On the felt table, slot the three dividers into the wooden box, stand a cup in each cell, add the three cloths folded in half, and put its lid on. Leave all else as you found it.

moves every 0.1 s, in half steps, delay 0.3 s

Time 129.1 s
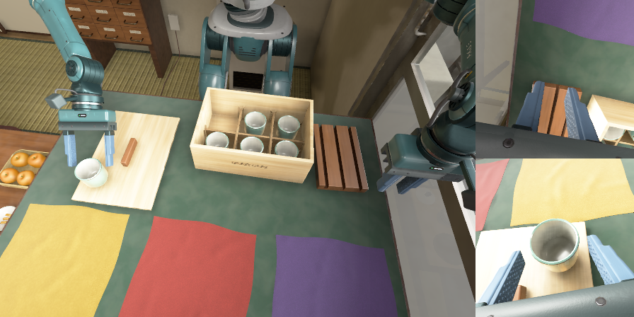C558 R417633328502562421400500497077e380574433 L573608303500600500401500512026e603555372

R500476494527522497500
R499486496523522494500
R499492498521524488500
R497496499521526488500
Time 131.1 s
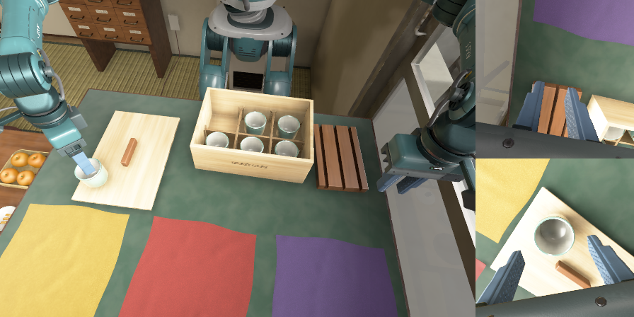C558 R417624326497600493434503575077e396566401 L573608303500600500401500512026e603556372

R499520498500502500500
R497514499
hold
R500500500
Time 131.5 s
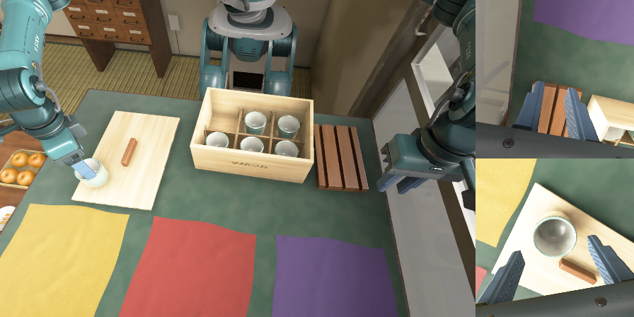C558 R418627325501600500440500580077e399568398 L573608303500600500401500512026e603556372

hold
R500500500
R497508499
R497518499500500500497
R497526499500500500497
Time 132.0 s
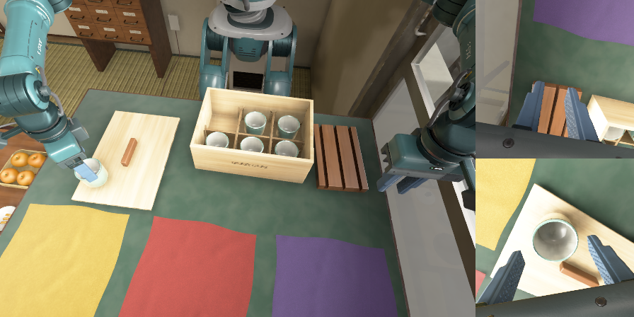C558 R417629325500600500441500580077e399568398 L573608303500600500401500512026e603556372

R497528499
R499526498
R499524498
R500522500
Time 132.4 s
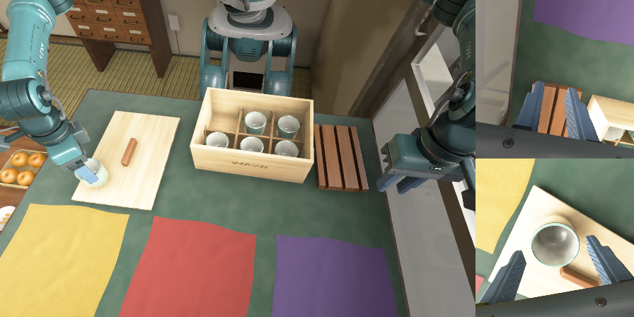C558 R417632325500600500441500580074e400570398 L573608303500600500401500512026e603556372

R500518500
R500510500
R500504500
hold
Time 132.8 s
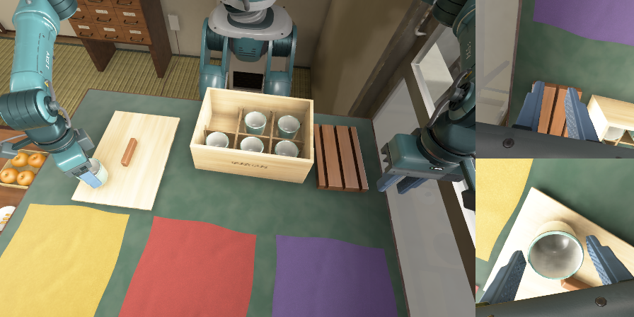C558 R417637324500600500441500580074e401572398 L573608303500600500401500512026e603556372

R500500500500500500493
hold
hold
hold
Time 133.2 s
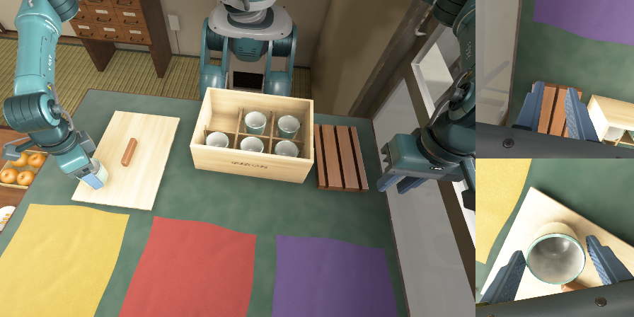C558 R417639324500600500441500580074e401573398 L573608303500600500401500512026e603556372

R500500500500500500494
hold
hold
hold
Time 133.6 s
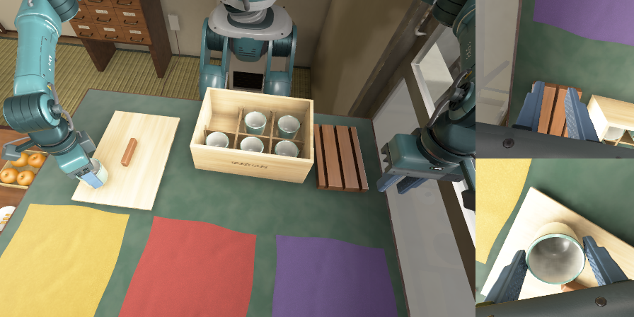C558 R417639324500600500441500580067e401573398 L573608303500600500401500512026e603556372

R500500500500500500494
hold
R500500500500500500496
hold
R500500500500500500490
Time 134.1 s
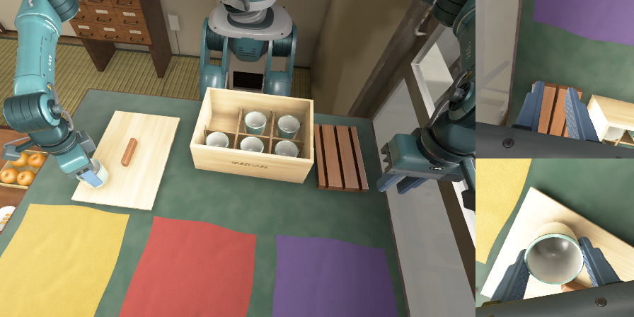C558 R417639324500600500441500580057e401573398 L573608303500600500401500512026e603556372

R500500500500500500490
R500500500500500500490
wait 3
R500494500
R500490500
R500486500
R500488500
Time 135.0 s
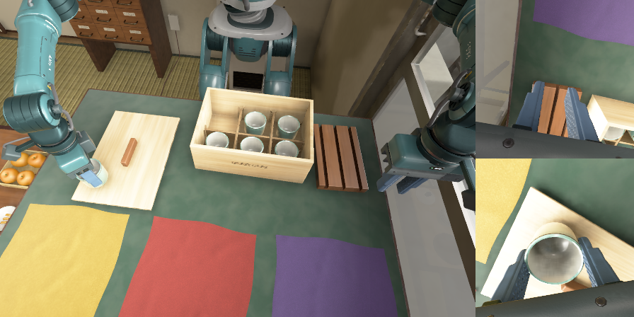C558 R417639324500600500441500580057e401573398 L573608303500600500401500512026e603556372

R500486500
R500486500
R500486500
R500488500
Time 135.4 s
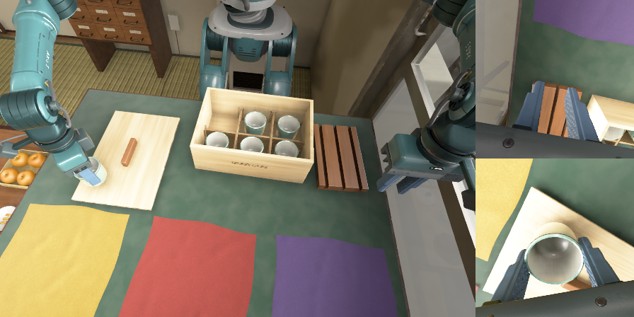C558 R417637324500600500441500580057e400572398 L573608303500600500401500512026e603556372

hold
hold
hold
R506494504
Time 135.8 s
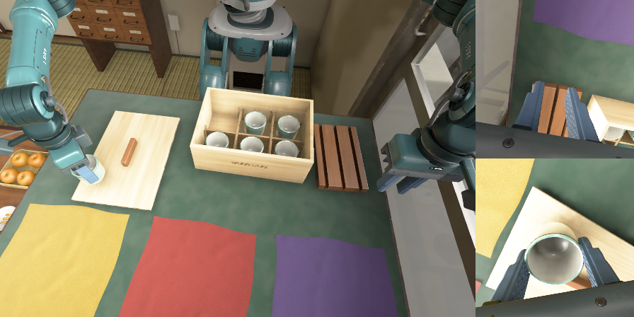C558 R417634324500600500441500580057e400571398 L573608303500600500401500512026e603556372

R512488511
R516482516
R517480517
R519482517
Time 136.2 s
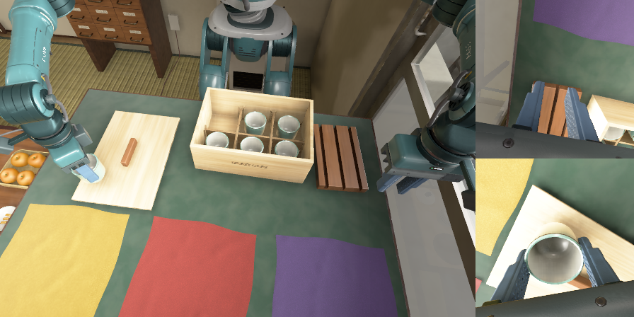C558 R418633325500600500441500580057e400570398 L573608303500600500401500512026e603556372

R521482518
R527482522
R532482525
R537484527
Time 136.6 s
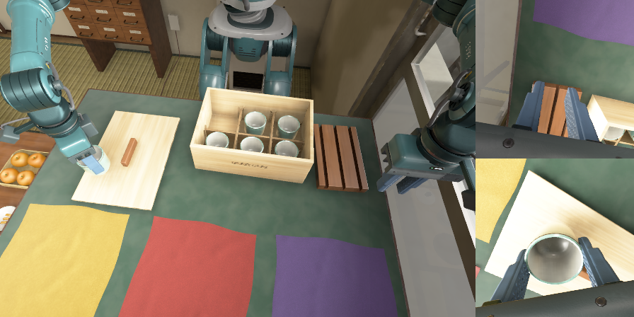C558 R421629329500600500441500580057e398569400 L573608303500600500401500512026e603556372

R537486527
R540488528
R542488528
R542488528e497488503
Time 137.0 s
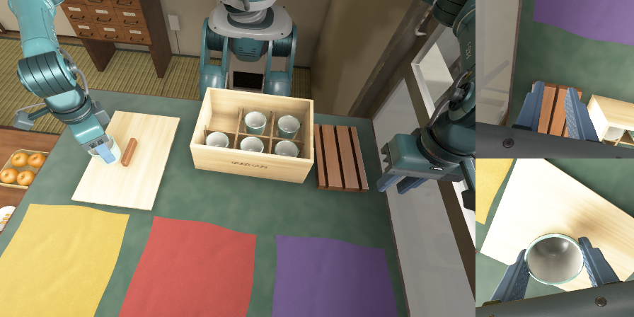C558 R428626334500600500441500580057e396568402 L573608303500600500401500512026e603556372

R540486528
R540486528
R540488528
R542486528
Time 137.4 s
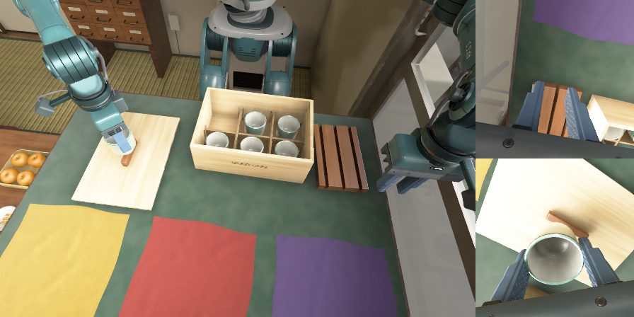C558 R437623340500600500441500580057e395566403 L573608303500600500401500512026e603556372

R542486528
R539484527
R539484527
R538482525
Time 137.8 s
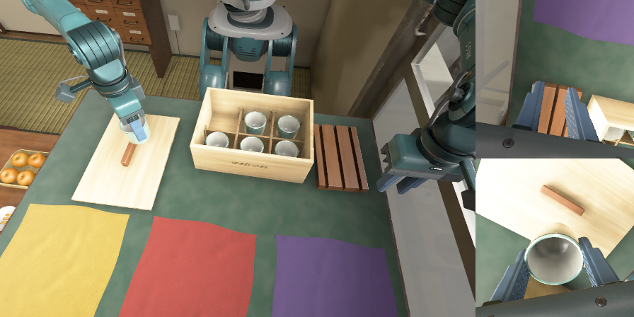C558 R445620346500600500441500580057e395565403 L573608303500600500401500512026e603556372

R538480523
R536478519
R536476519
R535476520
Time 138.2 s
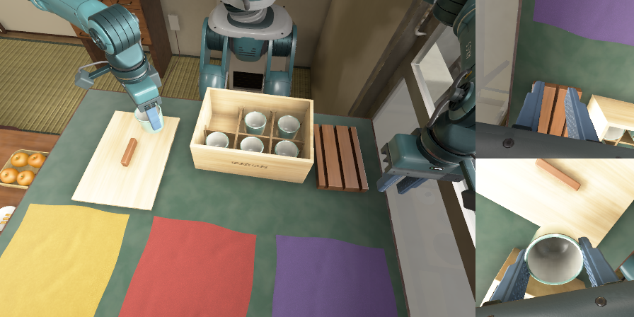C558 R454617352500600500441500580057e396564402 L573608303500600500401500512026e603556372

R535478520
R536480519
R538484518
R541488520
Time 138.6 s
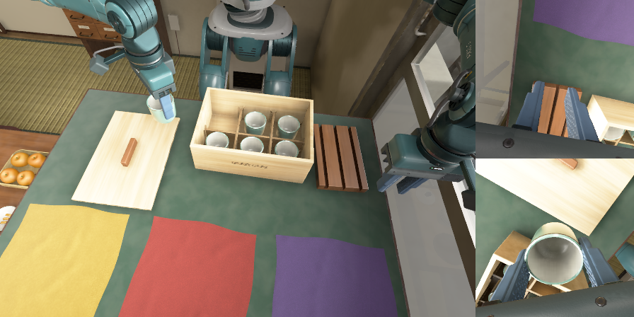C558 R461612356500600500441500580057e398562399 L573608303500600500401500512026e603556372

R543492519
R544496516
R544500516
R544500516
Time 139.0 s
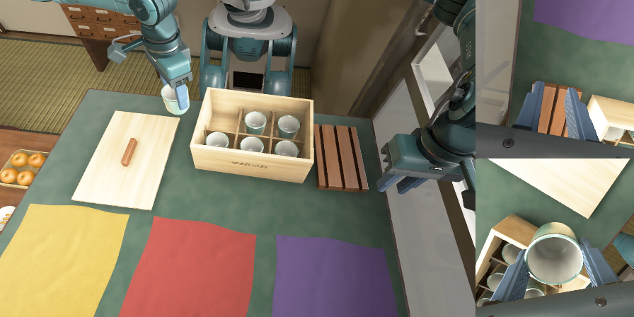C558 R469609360500600500441500580057e402561396 L573608303500600500401500512026e603556372

R544500516
R544500516
R544500516498498501500e529490481
R544502516
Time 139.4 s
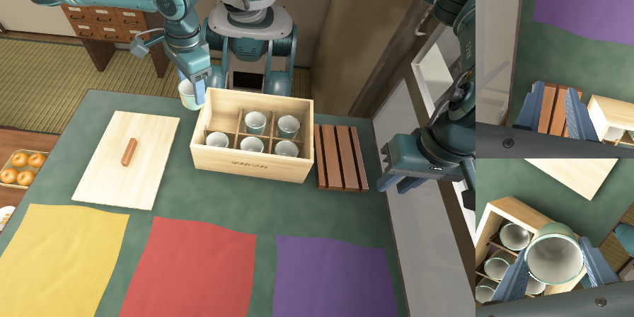C558 R479609364500600500441500580057e407560391 L573608303500600500401500512026e603556372

R541502515500500500500
R539508516
R537514515
R527526510
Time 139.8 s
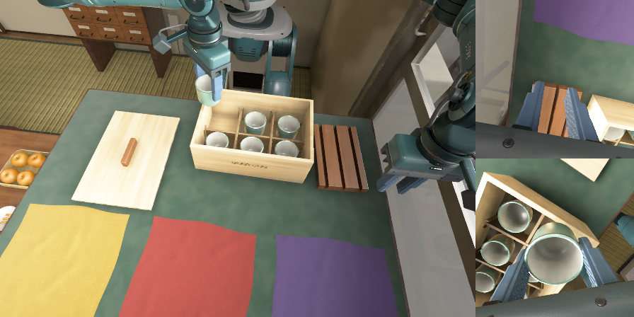C558 R488609367500600500440500580057e414559387 L573608303500600500401500512026e603556372

R514536504
R504542501
R501540502
R500538500
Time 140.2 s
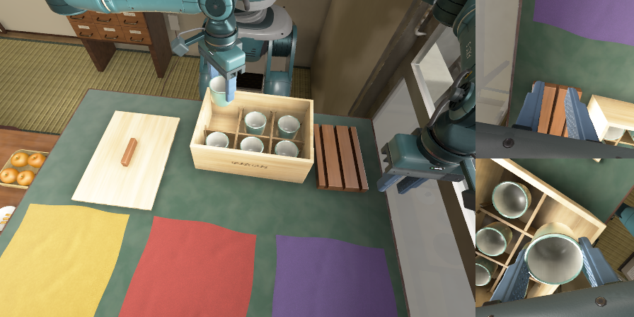C558 R494613370500600500440500580057e420561384 L573608303500600500401500512026e603556372

R498538501
R500536500
R500536500
R499536498
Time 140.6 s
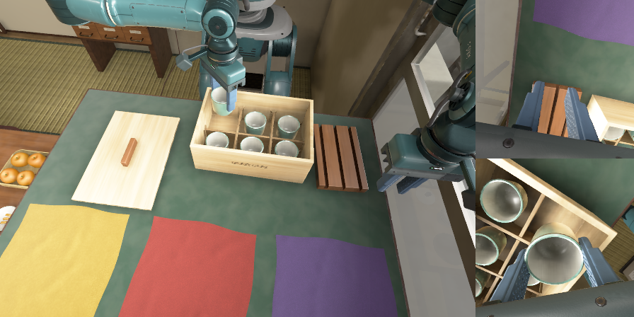C558 R495621370500600500440500580057e420565384 L573608303500600500401500512026e603556372

R500536500
R500536500
R500534500
R500528500
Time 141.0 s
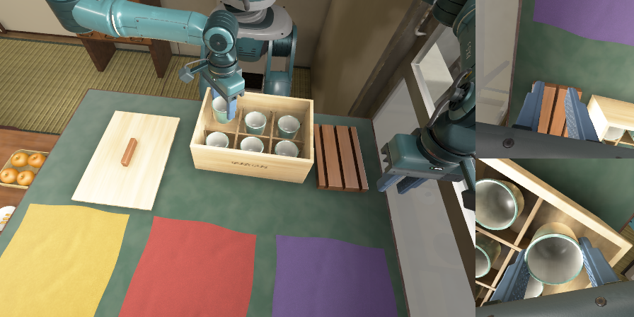C558 R495630370500600500440500580057e420570384 L573608303500600500401500512026e603556372

R500520500
R500514500
R500514500
R500516500
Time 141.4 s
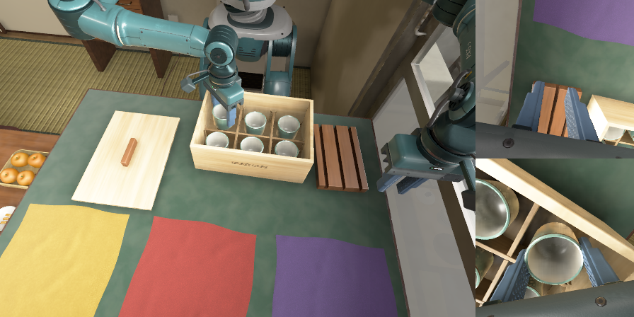C558 R495636370500600500440500580057e420573385 L573608303500600500401500512026e603556372

R500514500
R500508500
hold
hold
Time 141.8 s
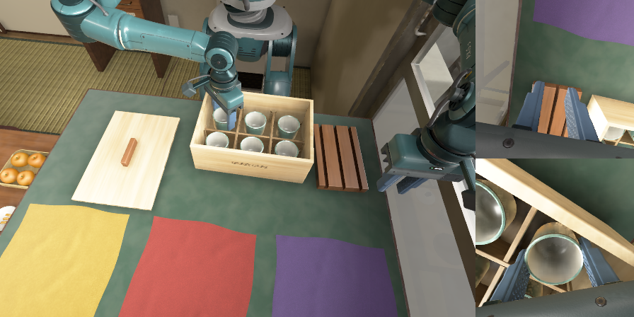C558 R495640370500600500440500580057e421575385 L573608303500600500401500512026e603556372

R500500500500500500510
R500500500500500500509
hold
hold
hold
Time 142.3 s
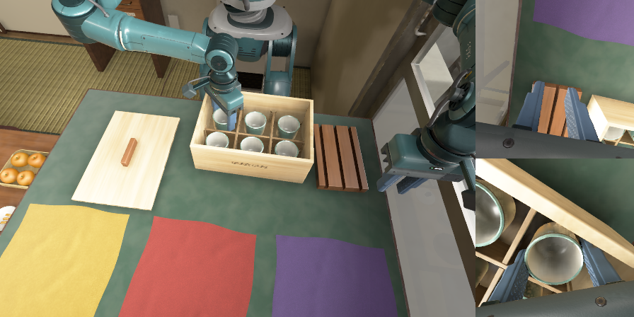C558 R495640370500600500440500580063e421576385 L573608303500600500401500512026e603556372

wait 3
R500492500
R500482500
R500470500
R500464500
R500460500
R500456500
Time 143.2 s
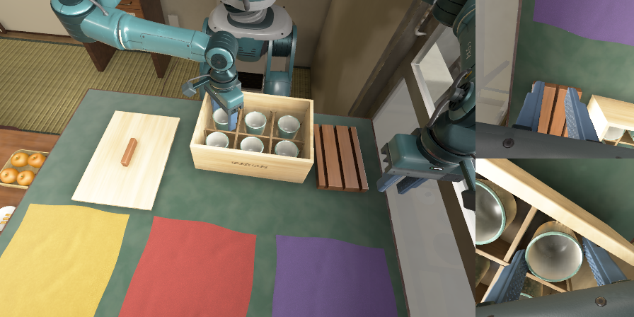C558 R495638370500600500440500580066e421575385 L573608303500600500401500512026e603556372

R501444502
R500434500500500500496
R494428496
R485432488500504500500
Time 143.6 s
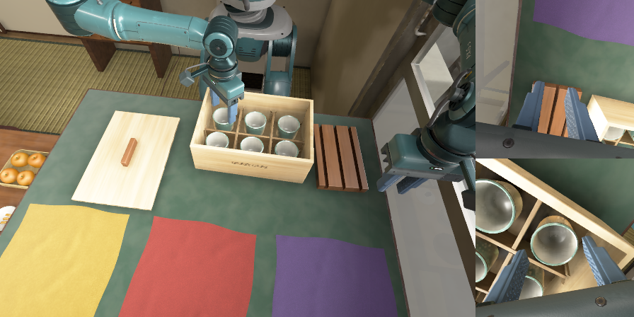C558 R495630370500600500440500580066e420570384 L573608303500600500401500512026e603556372

R469458473501516497500
R451486458502530493496
R438504450501536491500
R434510445501536491497
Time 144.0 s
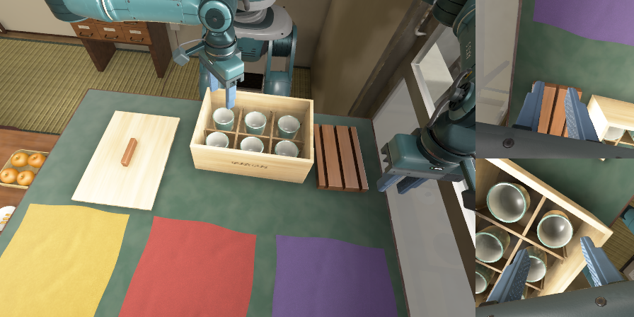C558 R493616369500600500441500581062e419563384 L573608303500600500401500512026e603556372

R433512443501536491500
R433512443501536491500
R433512443502536493500
R431512444502536493495
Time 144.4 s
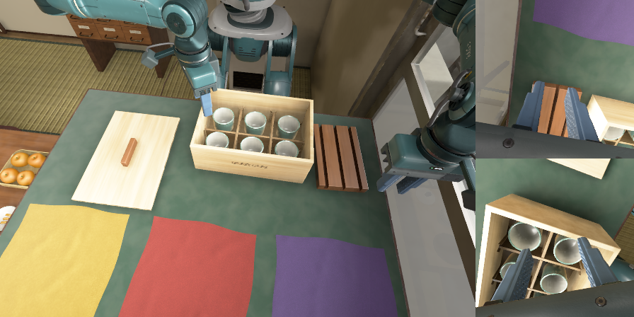C558 R482615359506600500462502592055e409564390 L573608303500600500401500512026e603556372

R431512444499536492500
R433510443499536492500
R433510441501536491500e486500514
R435510442502536493496
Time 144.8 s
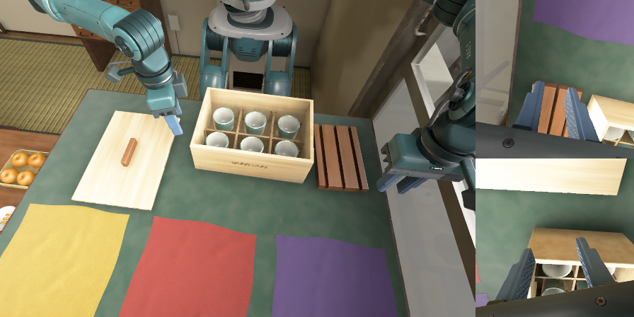C558 R467617346512599500487502599050e403566395 L573608303500600500401500512026e603556372

R442508450500532494500
R452508460500526494500
R464506470499518496500
R478504480499512498500
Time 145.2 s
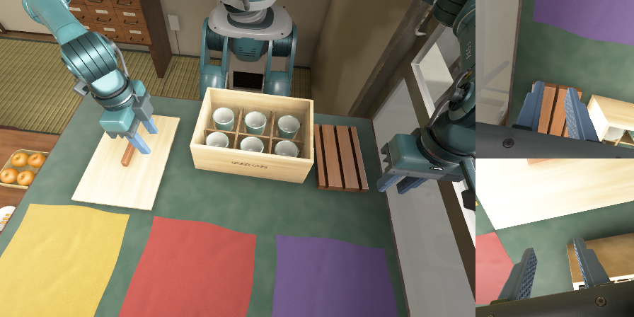C558 R453620334518598497514501599046e400567398 L573608303500600500401500512026e603556372

R490500489
hold
hold
hold
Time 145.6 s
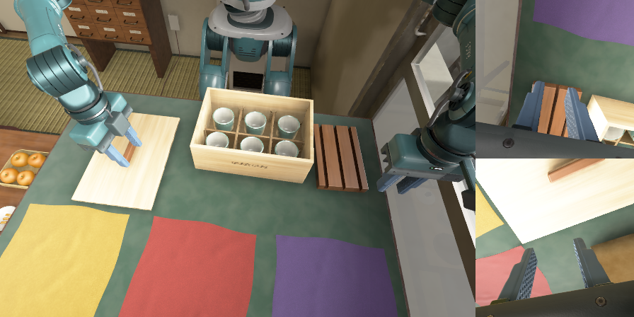C558 R446621328520598494527500596046e400568398 L573608303500600500401500512026e603556372

hold
Re500502500 L500498500e500502500
R500498500e500508500 Le498508501
Re500514500 Le498514501
Re500518500 Le496516499
Re499520498 Le496518499
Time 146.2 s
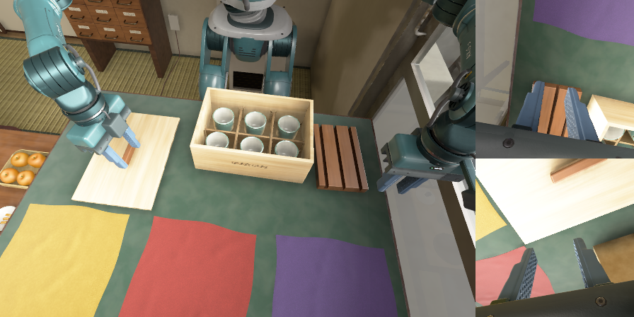C558 R445621327520598494529500596046e400568398 L573608303500600500401500512026e603556372

R501500502e501524497 Le494522500
Re501522497 L500498500e494522500
Re501522497 Le494524500
Re503522497 Le494522500
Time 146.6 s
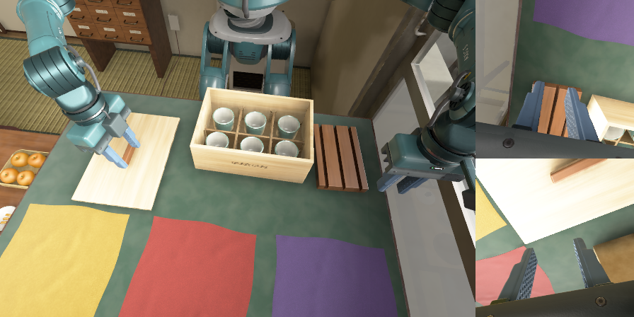C558 R445621327520598494529500596046e400572398 L573608303500600500401500512026e603559372

R500500500e503520497 Le494518500
R500502500e502516499 L500502500e494516500
Re502512499 Le496512499
hold
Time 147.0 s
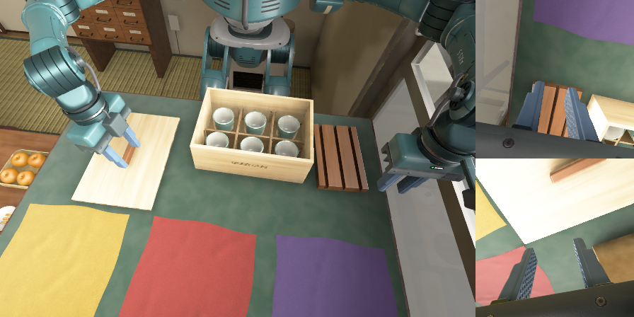C558 R445621327520598494529500596046e400577397 L573608303500600500401500512026e602564372

hold
hold
hold
hold
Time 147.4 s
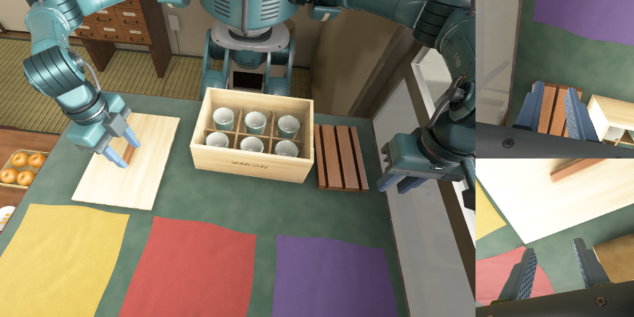C558 R445621327520598494529500596046e401579397 L573608303500600500401500512026e601567372

hold
L496502501500496500500
L492504501500490500504
L485506499500484500500
L480508498500478500507
L474510499500470500500
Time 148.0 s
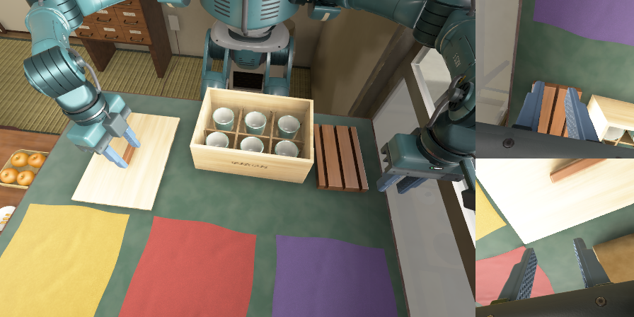C558 R445621327520598494529500596046e401579397 L573608303500600500401500511026e601567372

L470512498500464500504
L467512497500462500500
L467512497500462500504
L470512498500462500500
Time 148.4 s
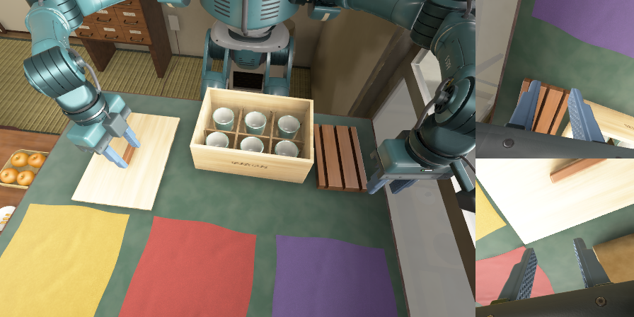C558 R445621327520598494529500596046e401579397 L570610303500600500400500498034e599567371

L470512498500464500504
L468512499498462501500
L467512497498462501504
L467512497500462500500
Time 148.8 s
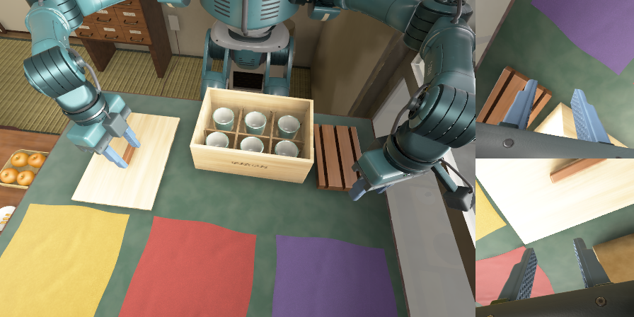C558 R445621327520598494529500596046e401579397 L562613302500600500405500468042e595568369

L468512499501462502504
L468514499501462502500
L470512498500464500504
L469512496500464500500
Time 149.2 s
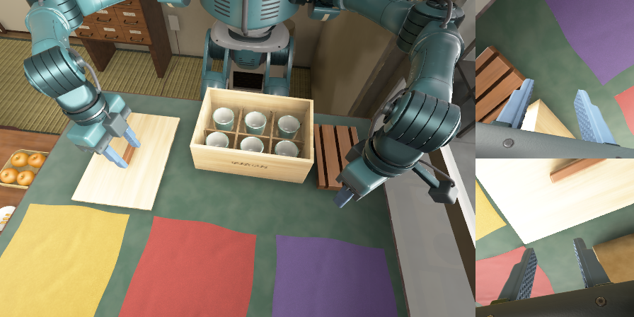C558 R445621327520598494529500596046e401579397 L556615302500600500418500443050e591569368

L467512497500462500504
L468512499500462500500
L468512499500462500505
L467512497498462501500
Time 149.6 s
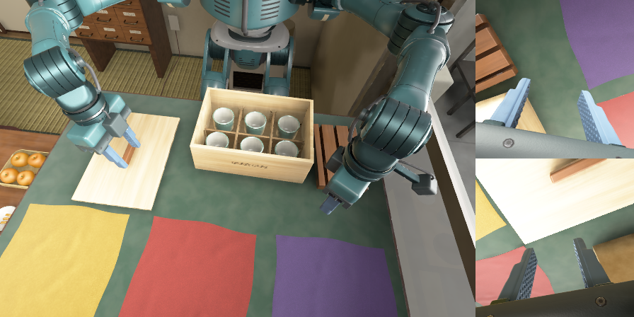C558 R445621327520598494529500596046e401579397 L549618302500600500436500423059e587570366

L467512497498462501503
L467512497498464501500
L467512497499464503503
L463512496496464506500
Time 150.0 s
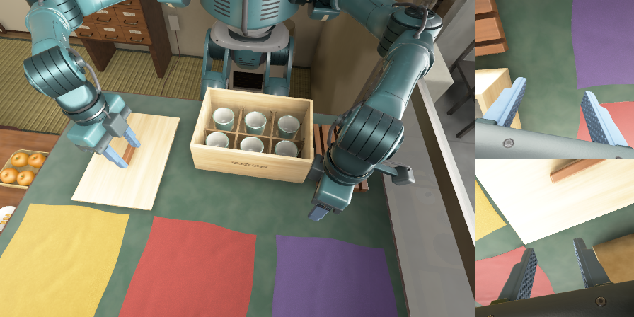C558 R445621327520598494529500596046e401579397 L542620301500600500460500408068e582571365

L460512495495464510500
L460512495493464511500
L459512493493464511505
L459512493493466511500
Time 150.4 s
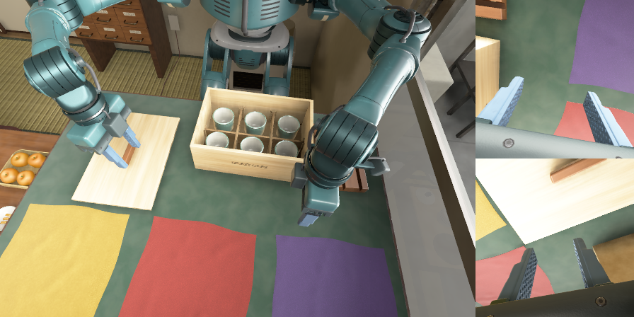C558 R445621327520598494529500596046e401579397 L535623301498600498487498401074e578572364

L460512495493466511500
L462514494491464512500
L461512492491464512505
L461512492493464511500
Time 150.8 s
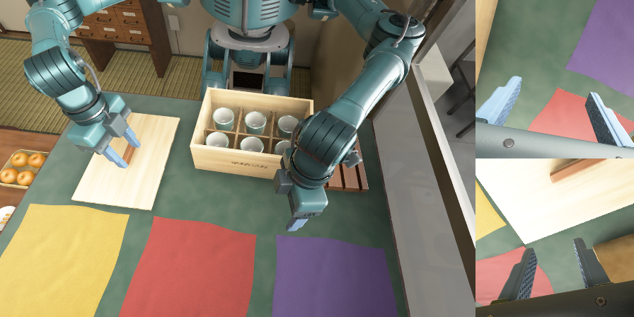C558 R445621327520598494529500596046e401579397 L526625299492599493513494401079e576574364

L461512492493464509500
L461512492493464509500
L462510494493466511505
L464510494493466511500
